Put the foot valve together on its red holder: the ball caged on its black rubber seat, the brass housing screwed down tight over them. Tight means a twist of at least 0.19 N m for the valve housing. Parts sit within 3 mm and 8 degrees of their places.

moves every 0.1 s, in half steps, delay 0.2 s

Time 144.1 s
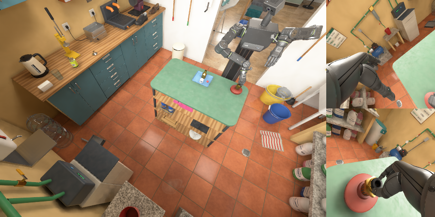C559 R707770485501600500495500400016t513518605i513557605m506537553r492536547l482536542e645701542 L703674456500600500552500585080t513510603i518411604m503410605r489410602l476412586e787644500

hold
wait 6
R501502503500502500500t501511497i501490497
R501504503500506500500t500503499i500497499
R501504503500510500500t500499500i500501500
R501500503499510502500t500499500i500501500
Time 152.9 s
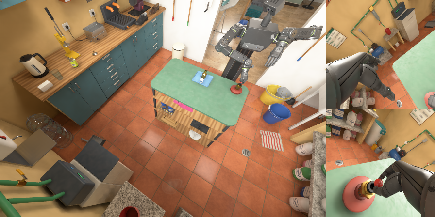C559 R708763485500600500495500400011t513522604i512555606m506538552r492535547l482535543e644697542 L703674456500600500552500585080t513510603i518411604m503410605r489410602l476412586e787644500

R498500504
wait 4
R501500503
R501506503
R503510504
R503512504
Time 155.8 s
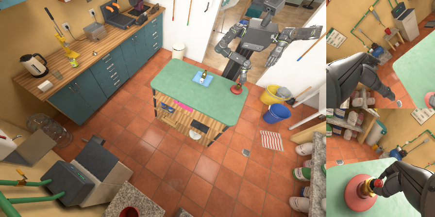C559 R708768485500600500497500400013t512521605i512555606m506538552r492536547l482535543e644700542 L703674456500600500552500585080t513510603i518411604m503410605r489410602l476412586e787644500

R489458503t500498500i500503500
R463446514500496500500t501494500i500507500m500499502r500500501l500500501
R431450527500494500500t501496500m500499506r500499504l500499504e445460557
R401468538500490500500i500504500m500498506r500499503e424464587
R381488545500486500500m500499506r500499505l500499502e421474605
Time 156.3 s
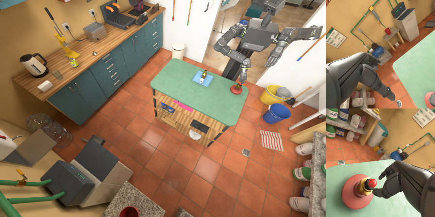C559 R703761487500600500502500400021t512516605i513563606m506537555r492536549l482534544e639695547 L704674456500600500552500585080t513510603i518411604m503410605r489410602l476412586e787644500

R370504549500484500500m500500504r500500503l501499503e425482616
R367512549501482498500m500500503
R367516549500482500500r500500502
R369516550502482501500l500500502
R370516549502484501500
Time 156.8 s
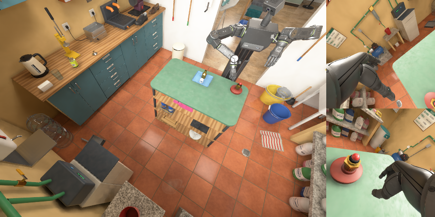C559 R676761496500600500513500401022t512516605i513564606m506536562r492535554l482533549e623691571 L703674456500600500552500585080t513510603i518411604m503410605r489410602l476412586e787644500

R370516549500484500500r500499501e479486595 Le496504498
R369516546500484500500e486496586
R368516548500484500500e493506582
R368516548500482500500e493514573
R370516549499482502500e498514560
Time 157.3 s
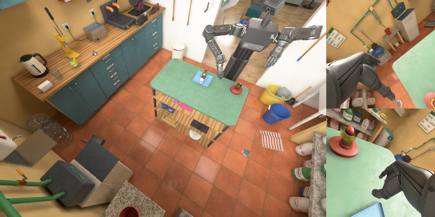C559 R648765505501600500525500403022t512516605i513564606m506536562r492534555l482533550e618690592 L703674456500600500552500585080t513510603i518411604m503410605r489410602l476412586e787644500

R373518548499482502500
R379522544499482502500
R399528537500482500500
R421534528500482500500
R454536519
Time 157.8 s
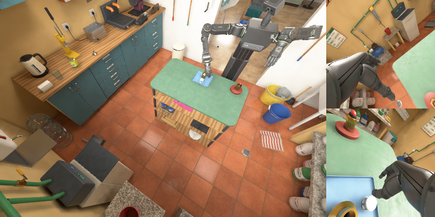C559 R624769514500600500536500407022t512516605i513564606m506536562r492534555l482533550e618693601 L703674456500600500552500585080t513510603i518411604m503410605r489410602l476412586e787644500

R476530510499492502500
R493520505
R501508503
hold
hold
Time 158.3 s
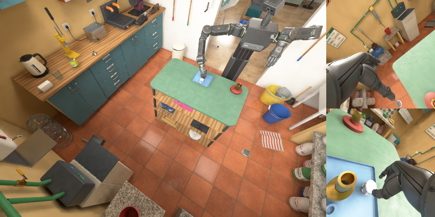C559 R615775516501600500542500409022t512516605i513564606m506536562r492534555l482533550e618697600 L703674456500600500552500585080t513510603i518411604m503410605r489410602l476412586e787644500

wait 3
R504496500
hold
R504496500
hold
hold
R503514499t500495500i500504500
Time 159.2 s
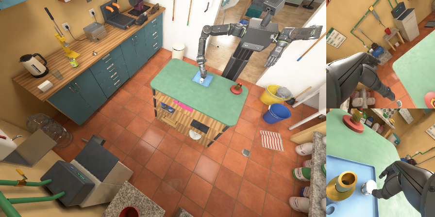C559 R615775516500600500542500409022t512516605i513564606m506536562r492534555l482533550e618697600 L703674456500600500552500585080t513510603i518411604m503410605r489410602l476412586e787644500

R504530497500498500500t500491500i500508500
R504540497502496501500
R504542500
R502536501
R504528502499498502500
R502516501
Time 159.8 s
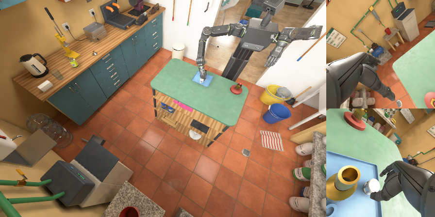C559 R615781516500600501544500410034t512507605i512571606m506536562r492534555l482533550e618699597 L703674456500600500552500585080t513510603i518411604m503410605r489410602l476412586e787644500

R504508502
hold
hold
hold
Rt500503500
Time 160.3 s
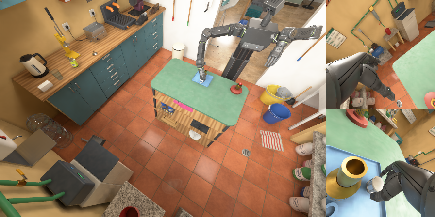C559 R615785516500600500544500410034t512507605i512571606m506536562r492534555l482533550e619701596 L703674456500600500552500585080t513510603i518411604m503410605r489410602l476412586e787644500

Rt500505500i500498500
Rt500505500
Rt500504500
Rt500504500i500497500
Rt500504500
Rt500504500i500497500
Rt500504500i500495500
Rt500504500i500494500
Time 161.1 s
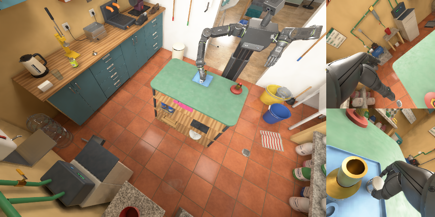C559 R615785516500600500544500410025t513515605i513568606m506536562r492534555l482533550e619701596 L703674456500600500552500585080t513510603i518411604m503410605r489410602l476412586e787644500

Rt500500499i500498500
Rt501505499i501495499
Rt501510498i501490498m500500498r500500498l500500498
Rt501512498i501489498m500500497l501500498
Rr500500497
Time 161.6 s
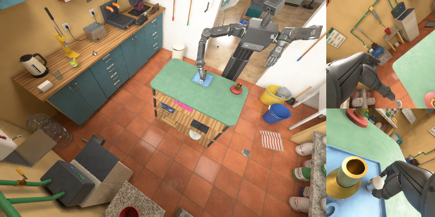C559 R615785516500600500544500410021t513516604i513564606m506536561r492534555l482533550e619701596 L703674456500600500552500585080t513510603i518411604m503410605r489410602l476412586e787644500

Rm500500497l501500498
Rr500500498
Rm500500497r500500498l500500498
hold
Rm500500497r500500498l500500498
R504484500
R506462501t500511498m500501498r500500498l500501498e497480505
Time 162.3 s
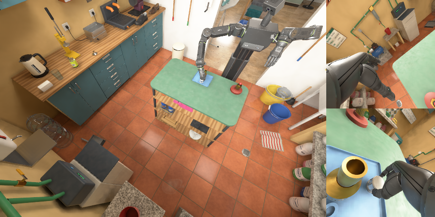C559 R615785516500600500544500410021t513517604i513564605m506536556r492534551l483533546e619701596 L703674456500600500552500585080t513510603i518411604m503410605r489410602l476412586e787644500

R521438495e496468512
R543422487
R574422476m500501499r500501499l500501499
R602430466
R622444458
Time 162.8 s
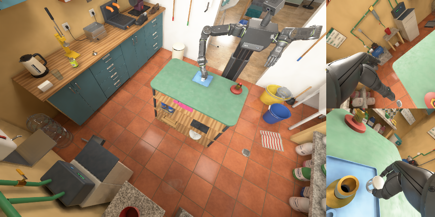C559 R621774514499600500544500410021t512517604i513564605m506537553r492534548l482534544e618695599 L703674456500600500552500585080t513510603i518411604m503410605r489410602l476412586e787644500

R633454455e501470455 Le498502499
R637460455t501511498r499501499e504468437
R637462455e507466431
R639462456e512470418
R639462456e517474412
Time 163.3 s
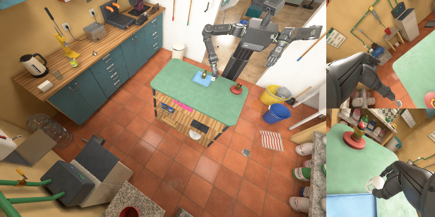C559 R647764505499600500545501410022t512517604i513564605m506538553r491535547l482535543e618689590 L703674456500600500552500585080t513510603i518411604m503410605r489410602l476412586e787644500

R639462456e522476407
R639464456e527482406
R637462455e537484400
R637462455
R635464454498498499500
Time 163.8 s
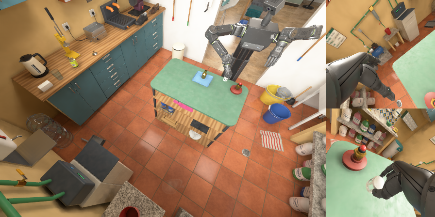C559 R675757496499600501545501410022t512517604i513564605m506538553r491535547l482535543e623684572 L703674456500600500552500585080t513510603i518411604m503410605r489410602l476412586e787644500

R634466456
R624474459
R606486466e556500421
R580500477e545504440
R548512487
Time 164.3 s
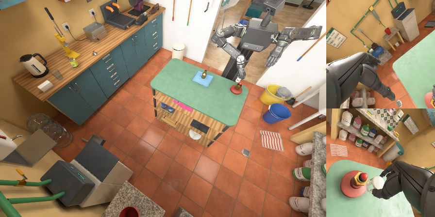C559 R699751487499600500545501411022t512517604i513564605m506538553r491535547l482535543e633683555 L703674456500600500552500585080t513510603i518411604m503410605r489410602l476412586e786644500

R525516495
hold
hold
hold
hold
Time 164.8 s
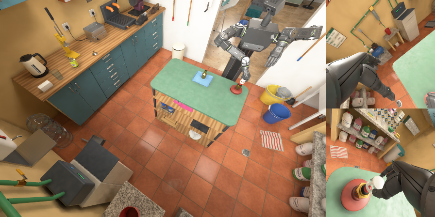C559 R708753485500600500545500411022t512517604i513564605m506538553r491535547l482535543e639684547 L703674456500600500552500585080t513510603i518411604m503410605r489410602l476412586e787644500

hold
hold
R498500504
hold
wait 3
R501502503
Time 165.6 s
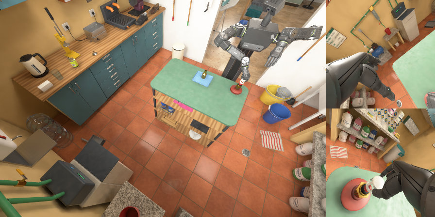C559 R707753485500600500545500411022t512517604i513564605m506538553r491535547l482535543e639685547 L703674456500600500552500585080t513510603i518411604m503410605r489410602l476412586e787644500

R501506503
R501510503
R503512504502500501500
R503512504
R503510504501500503500
R501510503
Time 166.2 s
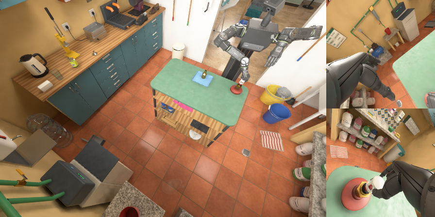C559 R707755485499600501545501411022t512517604i513564605m506538553r491535547l482535543e639686547 L703674456500600500552500585080t513510603i518411604m503410605r489410602l476412586e787644500

R501512503t502511498r500501500l500501500
R501512503
R501514503
R501512503
R502514501
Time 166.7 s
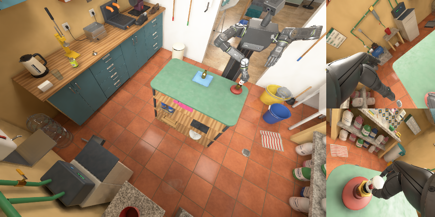C559 R707758485499600501545501411022t513517604i513564605m506538553r491536547l482536543e639687546 L703674456500600500552500585080t513510603i518411604m503410605r489410602l476412586e787644500

R502512501
R502512501
R501512503
R501514503
R501514503
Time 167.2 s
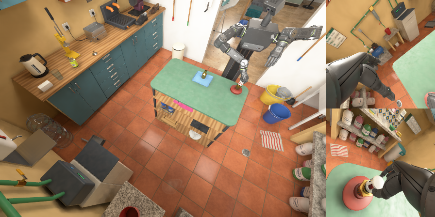C559 R707761485498600501545501411022t513517604i513564605m506538553r491536547l482536543e639689546 L703674456500600500552500585080t513510603i518411604m503410605r489410602l476412586e787644500

R501512503
R501510503
hold
hold
hold
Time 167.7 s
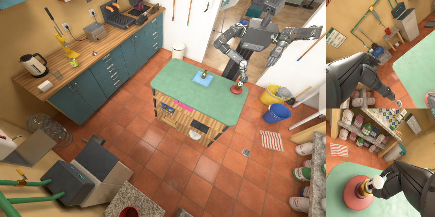C559 R707763485499600500545501411021t513517604i512564605m506538553r491536547l482536543e640691546 L703674456500600500552500585080t513510603i518411604m503410605r489410602l476412586e787644500

R502500501
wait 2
Rt500511498
R501500503
R501502503500498500500t500505499i501495499
R501504503500496500500t501500500i500499500
R501504503500492500500t500499500i500501500
R501502503500490500500t500499500i500502500
R501488503500492500500t500498500i500502500
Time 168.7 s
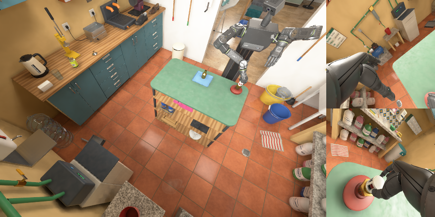C559 R707763485499600500547501412023t514515604i512565605m506538553r491536547l482536543e640691546 L703674456500600500552500585080t513510603i518411604m503410605r489410602l476412586e787644500

R498466504500494500500t500497500i500502500
R484448514t500494500i500505500m500499504r500498502l500498502
R458436528t499494500i500504500m500498506r500498503l500499502
R429440544500498500500m500498506r500499505l501498504e448454572
R405454560500496500500m500500505r500500504l500499502e438462596
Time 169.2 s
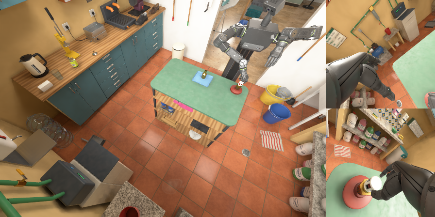C559 R705757487499600500551501414031t513510604i512570605m506537556r491534549l481534544e637686549 L704674456500600500552500585080t513510603i518411604m503410605r489410602l476412586e787644500

R391470569m500501504r500500502e436472611
R384480574503496499500r500500502l500500501
R382484573503496499500
R382486573503494499500r500500502l501500501
R384488574r500500502l501500501
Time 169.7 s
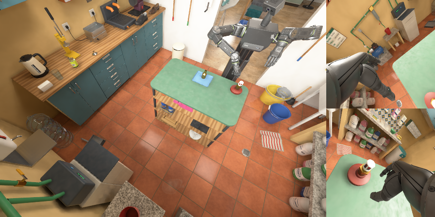C559 R682750499499600500553500415033t513508604i512571605m506537562r492534553l482533547e624681572 L703674456500600500552500585080t513510603i518411604m503410605r489410602l476412586e787644500

R383488576500494500500l500500501
R383488576l500500501e486524628
R381488575500494500500l500500501
R382488573l500500501
R382488573502494501500
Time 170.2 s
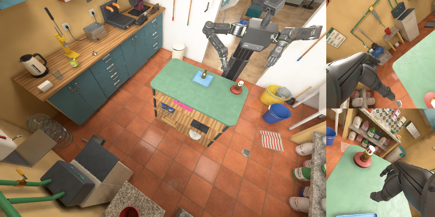C559 R657747514500600499556500417033t513508604i512571605m506537562r492534555l482533549e618686600 L703674456500600500552500585080t513510603i518411604m503410605r489410602l476412586e787644500

R384490574
R385494572503496499500l501500501
R395502566503496499500
R412514555502494501500
R438522540
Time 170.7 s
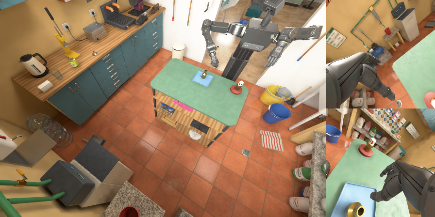C559 R633746528500600500558500419033t513508604i512571605m506537562r492534555l482533550e620692619 L703674456500600500552500585080t513510603i518411604m503410605r489410602l476412586e787644500

R465526524
R486522513
hold
hold
R502500501500500500500
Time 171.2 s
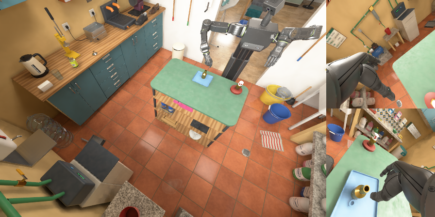C559 R625750533500600500560500420033t513508604i512571605m506537562r492534555l482533550e621693622 L703674456500600500552500585080t513510603i518411604m503410605r489410602l476412586e787644500

hold
hold
hold
Rt500498501i501503501m499500504r500499501
Rt500493501i502509501m499501518r500498510l500499503
Rt500487500i504511500m498524537r499508532l500500521
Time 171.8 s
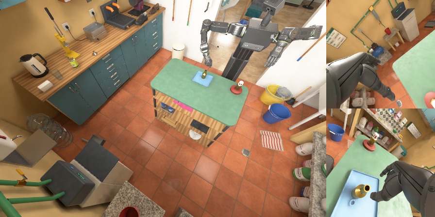C559 R624751533500600500560500420033t513508604i512571605m506537562r492534555l482533550e621693622 L703674456500600500552500585080t513510603i518411604m503410605r489410602l476412586e787644500

Rt500485498i504514498m498546537r496537545l497519538
Rt500489498i503510498m499544522r498557533l494549533
Rm500528507r499543513l494553513
Rm500514500r501522500l496534497
Rr501509499l500511496
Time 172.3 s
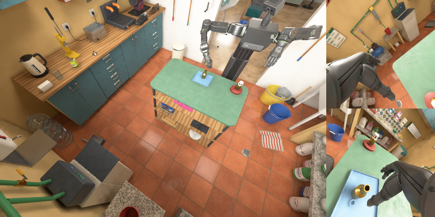C559 R624751533500600500560500420081t512491603i517589604m503580606r489576604l478565593e621693622 L703674456500600500552500585080t513510603i518411604m503410605r489410602l476412586e787644500

Rr500505499l500505497
R504502502t500509501i500495501m500495499r500494499l501497501
R504508502i500489501m500489500r500489500l500495502
R504516502t500508501i500494501r500494500l500493503
R504524502t500505500i500495500r500496500l500496502
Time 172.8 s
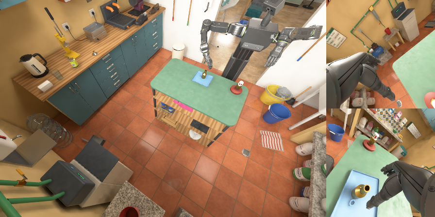C559 R624751533500600500560500420081t513492604i517588605m503588605r490587602l477586587e621693622 L703674456500600500552500585080t513510603i518411604m503410605r489410602l476412586e787644500

R504534502t500504501i500499500m501500500
R504542500t500509501i500496501m500499500
R504550500t500501500i500501500m500500499
R504558502t500504500i500498500m500498500
R502564501t500507500i500496500m500498500
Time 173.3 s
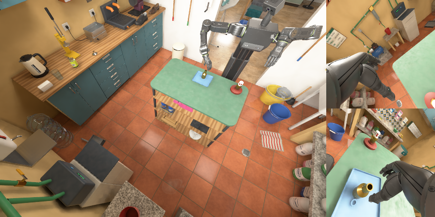C559 R625758533500600500560500420061t513505605i517578606m503578605r490579602l477579590e621693620 L703674456500600500552500585080t513510603i518411604m503410605r489410602l476412586e787644500

R502568501t500497499i500499499m500500501
R504566502m500501500
R504562502
R504554502t500497500
R504546502
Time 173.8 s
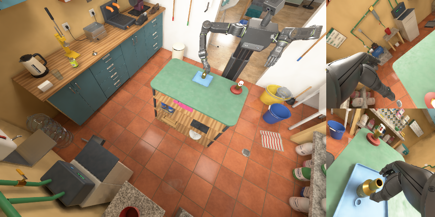C559 R625772533500600501560500420062t512503604i517577605m503578605r490579602l477579590e619694615 L703674456500600500552500585080t513510603i518411604m503410605r489410602l476412586e787644500

R502538501
R502530501
R502520501
hold
hold
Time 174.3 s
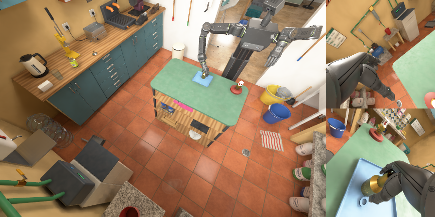C559 R625781533500600501560500420064t512501604i517577605m503578605r490579602l477579590e619696611 L703674456500600500552500585080t513510603i518411604m503410605r489410602l476412586e787644500

hold
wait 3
R504496500
hold
hold
hold
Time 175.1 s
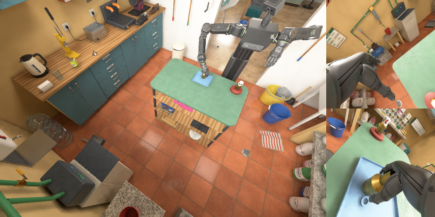C559 R625782533500600500560500420064t512501604i517577605m503578605r490579602l477579590e619696610 L703674456500600500552500585080t513510603i518411604m503410605r489410602l476412586e787644500

Rt500503500i500496500m500497500r500498500l500492502
Rt500505500i500493500m500495500r500495500l500490502
Rt500505500i500493500m500495500
Rt500505500i500494500m500495500r500495500l500495500
Rt500505500i500494500m500495500r500495500l500496500
Rt500505500i500495500m500495500r500495500l500496500
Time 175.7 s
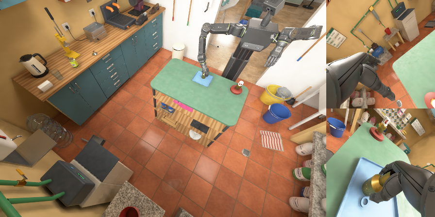C559 R625782533500600500560500420053t513506604i517570605m503573605r490574602l477569592e619696610 L703674456500600500552500585080t513510603i518411604m503410605r489410602l476412586e787644500

Rt500504500i500500501m500495500r500495500l500495500
Rt500499500m500495500r500495500l500495500
Rm500495500r500495500l500495500
Rt500504500i500498500m500499500r500495500l500501500
Rt501511499i500495499m500498499
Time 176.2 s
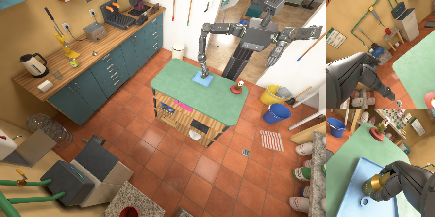C559 R625781533500600500560500420047t512508605i517569606m503567605r490566602l477562592e619696610 L703674456500600500552500585080t513510603i518411604m503410605r489410602l476412586e787644500

Rt501517498i500492499m500497499
R504498502t501517498i500492499m500495499
Rt501518498i500490499m500493499r500498500l500499500
hold
R504486500
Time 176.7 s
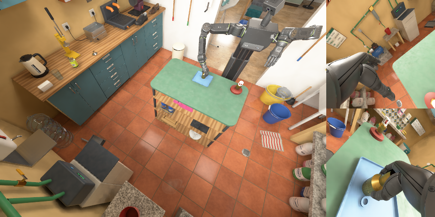C559 R625782533500600500560500420043t512511604i517567605m503566605r490562602l477563592e619696611 L703674456500600500552500585080t513510603i518411604m503410605r489410602l476412586e787644500

R507464499
R518438492499496502500
R540418480499488502500
R567412463500478500500
R591420449500466500500
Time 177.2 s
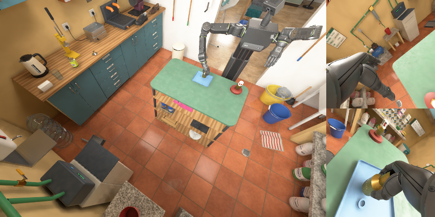C559 R627774532500600500562500422043t513511605i518567606m503566606r490560602l477563592e619694613 L703674456500600500552500585080t513510603i518411604m503410605r489410602l476412586e787644500

R608434437500458500500
R618446431500452500500e493480403 Le497502501
R623452430500450500500e497476387
R624456432500450500500e504474378
R624456432498452499500e512478375
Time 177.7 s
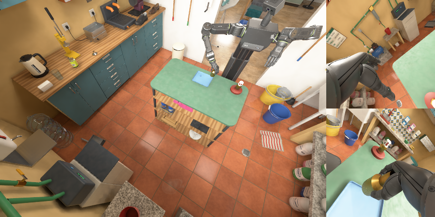C559 R648761519499600500582501443043t513511605i518567606m503566606r490560602l477563592e618691599 L703674456500600500552500585080t513510603i518411604m503410605r489410602l476412586e787644500

R624456432499452497500e522482369
R625454431499452497500e532484367
R625456431498450499500e543488364
R625456431498450499500e554486368
R625454431498452499500e565490369
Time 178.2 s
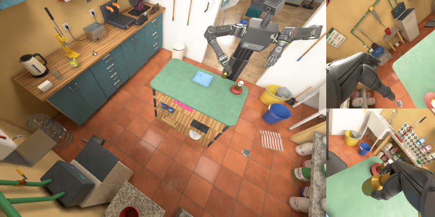C559 R674753505500600500597500475043t513511605i518567606m503566606r490560602l477563592e623686573 L703674456500600500552500585080t513510603i518411604m503410605r489410602l476412586e787644500

R622456431498452499500e577490371
R622456433498452499500
R612468439498452499500
R597480450498452499500
R572494463500458500500
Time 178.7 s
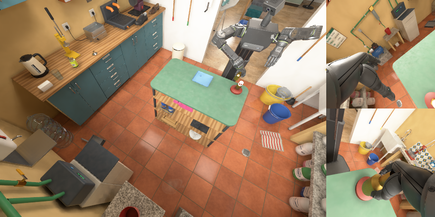C559 R698745491500600500599500510043t513511605i518567606m503566606r490560602l477563592e638685547 L703674456500600500552500585080t513510603i518411604m503410605r489410602l476412586e787644500

R543508478500472500500
R521512491
R507508499497494501500
hold
hold
